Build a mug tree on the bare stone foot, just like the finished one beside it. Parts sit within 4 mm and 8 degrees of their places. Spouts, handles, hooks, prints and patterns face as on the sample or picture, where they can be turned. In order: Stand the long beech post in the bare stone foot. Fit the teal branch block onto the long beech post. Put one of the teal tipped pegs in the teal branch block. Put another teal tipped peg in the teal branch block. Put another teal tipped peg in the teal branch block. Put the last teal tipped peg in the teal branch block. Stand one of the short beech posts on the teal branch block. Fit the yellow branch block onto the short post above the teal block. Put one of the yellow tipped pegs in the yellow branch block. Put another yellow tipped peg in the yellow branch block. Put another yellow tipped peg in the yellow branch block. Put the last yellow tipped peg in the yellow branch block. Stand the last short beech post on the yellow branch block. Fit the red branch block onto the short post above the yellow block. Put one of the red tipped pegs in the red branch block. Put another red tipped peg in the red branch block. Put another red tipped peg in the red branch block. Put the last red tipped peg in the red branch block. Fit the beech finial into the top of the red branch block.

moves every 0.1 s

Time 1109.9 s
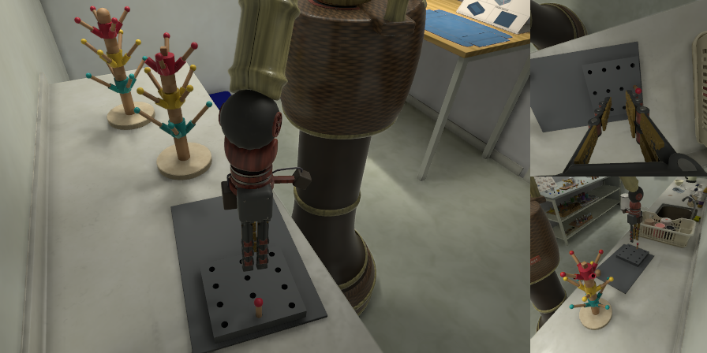C541 R493637351499600497523498403029e515483419

R514522460504488498500
R510516476501493499500
R506511489500496500500
R502505498
R500502501
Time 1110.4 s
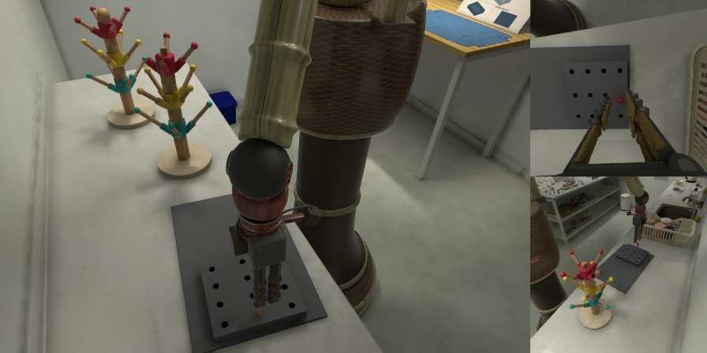C541 R497645342500600501532501405029e518497411

hold
hold
R501498500
hold
hold
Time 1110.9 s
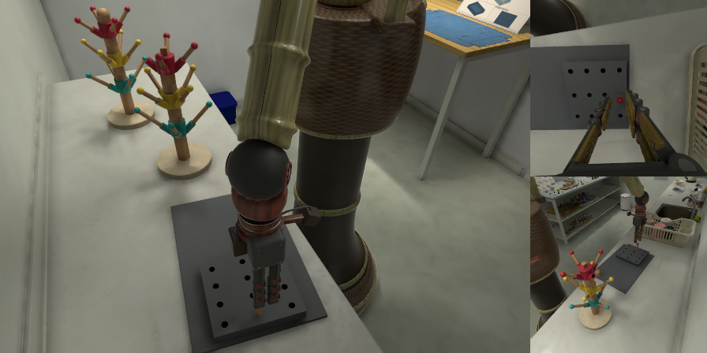C541 R497645341500600500532500405029e518498411

hold
hold
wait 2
R498505499501500500500
R496513497503500501500
R496524498504500501500
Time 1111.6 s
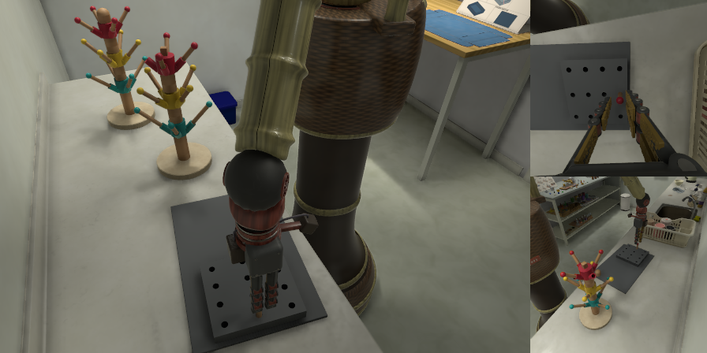C541 R496648341500600502532502405029e517502410

R497529499502500501477
R499529502501500501500
R500521503
R501510503
hold
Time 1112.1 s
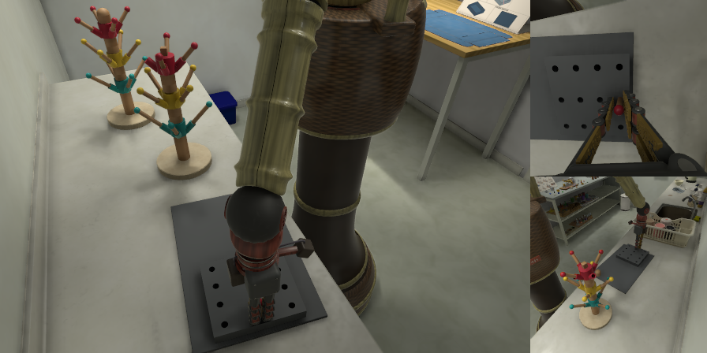C541 R494661340499600505532505405015e517515408

hold
R501498501499500500493
R501498501500500500493
R501498501500500500493
hold
